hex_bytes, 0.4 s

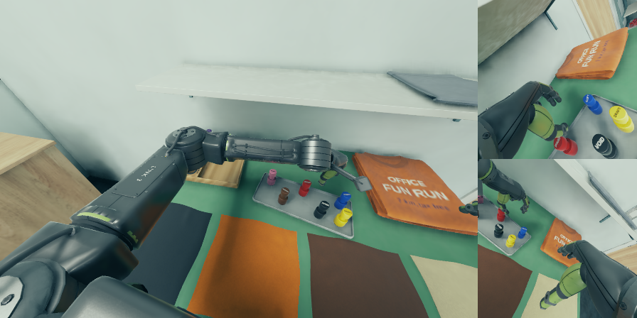R 440 285 111, 0 100 0, 31 0 95, 96, tips 15 -12 123, 21 106 124, 4 106 125, -13 107 122, -28 104 102. L 293 392 347, 20 97 15, -77 25 -59, 45, tips 14 -16 124, 24 -77 125, 6 -77 125, -10 -40 66, -21 -39 60. Base. Head 18 42. Camera 508, 0 67 74, 100 0 0

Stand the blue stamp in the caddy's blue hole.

800800800800800800000800800800800800800800800800800800800800800800ABB70E85E7E683B902876800800800800800800800800800800800800800800800800800800800800
